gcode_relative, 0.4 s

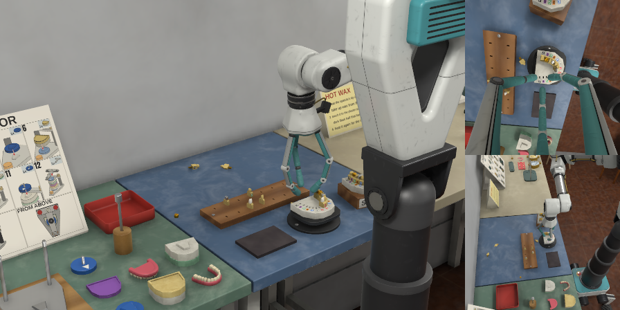R 396 -123 91, -1 -6 -100, -93 36 -1, 27, tips 0 -20 199, 17 10 200, -17 10 200. Base. Camera -753 879 869, 74 -52 -42, -58 -82 -1

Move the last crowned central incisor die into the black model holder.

G91 G1 X71.2 Y53.0 Z-20.6 A2.5 B-0.3 C-5.6 S26.9
